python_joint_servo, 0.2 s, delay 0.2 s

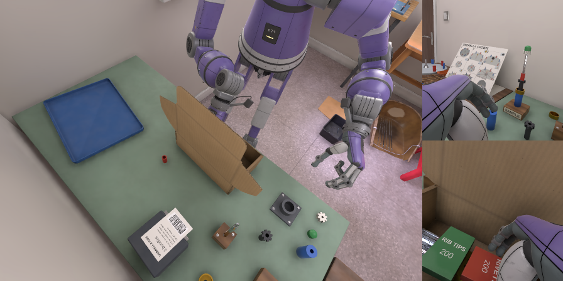R joints 23 14 -44 118 -18 -82 67, 387 -19 53, 7 20 -98, 95 -30 0, 62, tips 14 8 125, 24 85 126, 7 85 125, -10 41 64. L joints -21 31 22 134 19 -32 67, 379 320 174, 58 -41 -71, -74 -63 -24, 54, tips 15 -12 124, 24 -81 125, 7 -81 126, -10 -40 66. Torso joints 467. Base. Camera 754 92 686, -51 -16 -85, -46 88 11
right.servo_j([0.394, 0.241, -0.771, 2.053, -0.318, -1.435, 1.169])
right.gripper.move(0.062)
right.move_thumb(0.014, 0.008, 0.125)
right.move_index(0.024, 0.085, 0.126)
right.move_middle(0.007, 0.085, 0.125)
right.move_ring(-0.010, 0.041, 0.064)
left.servo_j([-0.363, 0.537, 0.387, 2.340, 0.333, -0.556, 1.175])
left.gripper.move(0.054)
left.move_thumb(0.015, -0.012, 0.124)
left.move_index(0.024, -0.081, 0.125)
left.move_middle(0.007, -0.081, 0.126)
left.move_ring(-0.010, -0.040, 0.066)
torso.move(0.467)
base.move(0.000, 0.000, 0.000)

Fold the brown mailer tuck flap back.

right.servo_j([0.415, 0.212, -0.763, 2.151, -0.316, -1.561, 1.120])
right.gripper.move(0.061)
right.move_thumb(0.015, 0.009, 0.125)
right.move_index(0.024, 0.084, 0.126)
right.move_middle(0.007, 0.086, 0.125)
right.move_ring(-0.010, 0.041, 0.065)
left.move_middle(0.007, -0.082, 0.126)
left.move_ring(-0.010, -0.040, 0.065)
